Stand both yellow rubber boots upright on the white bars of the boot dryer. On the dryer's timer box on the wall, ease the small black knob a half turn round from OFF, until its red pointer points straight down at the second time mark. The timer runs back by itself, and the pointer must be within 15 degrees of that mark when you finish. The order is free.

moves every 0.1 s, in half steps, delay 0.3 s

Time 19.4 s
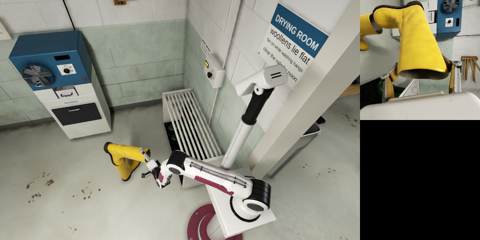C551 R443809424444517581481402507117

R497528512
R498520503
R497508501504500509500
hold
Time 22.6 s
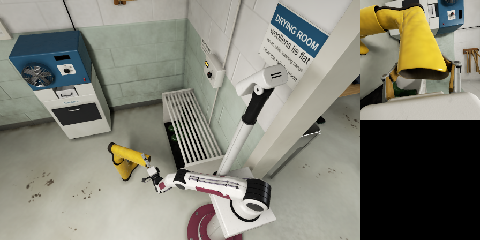C551 R440844430446509584489401503117

R522508490
R526506488
R529504487
R530500485501502503500
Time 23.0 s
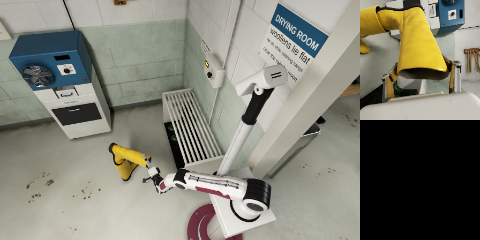C551 R442846429446509584490401504116

R530498485
R530496485
R529496487502502504500
R526496488
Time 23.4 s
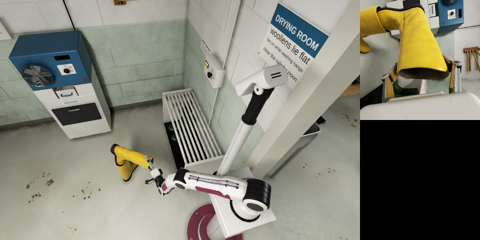C551 R447847427446509584490401504118

R523496488505502508500
R517496491
hold
hold
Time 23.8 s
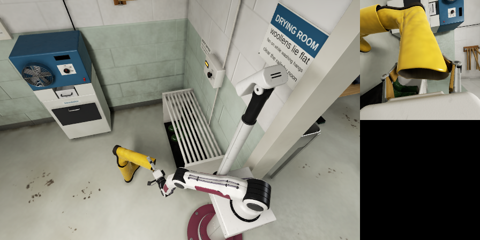C551 R452847425447509584490401504117

R500496500504500509500
R500496500
hold
R504496498
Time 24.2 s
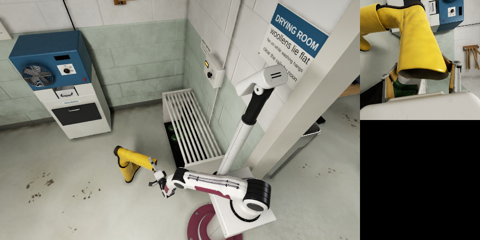C551 R454847424448509585489401504117

R511498493
R521502489
R526504488504500509500
R529504487
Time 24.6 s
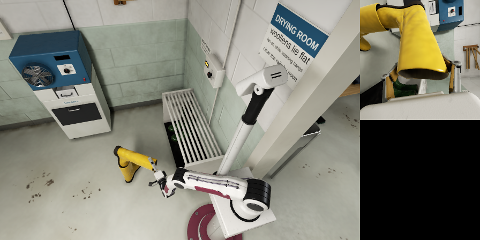C551 R454847424448509585490401504117

R532502486
R534498483
R536498482
R537496481
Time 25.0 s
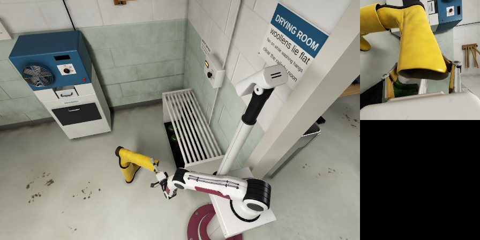C551 R459848422448507585491400503117

R537496481501502505500
R537496481
R538496483
R538496483
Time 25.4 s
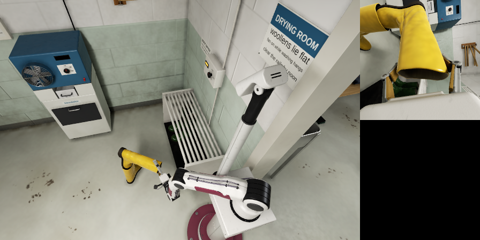C551 R465848419447507585492400503117

R534496483
R531498484
R530498485
R525498489504502505500
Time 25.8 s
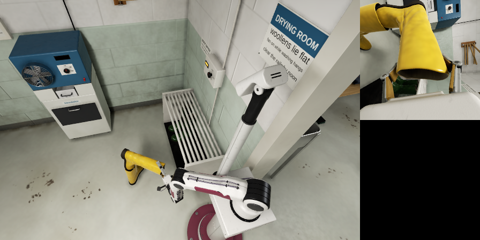C551 R471848416448508585491400504118

hold
hold
hold
hold
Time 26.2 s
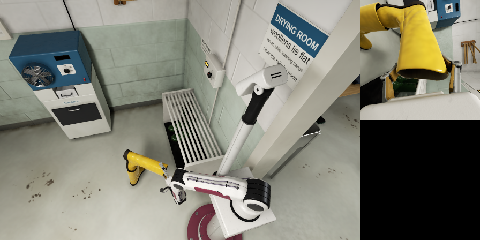C551 R476848413448507585491400503117

hold
R500506500
R500514500504500509500
R501514498
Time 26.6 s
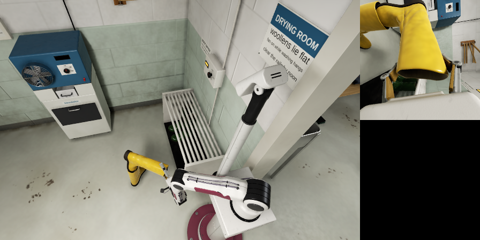C551 R476848413449508586490401503117

hold
hold
R500498500
hold
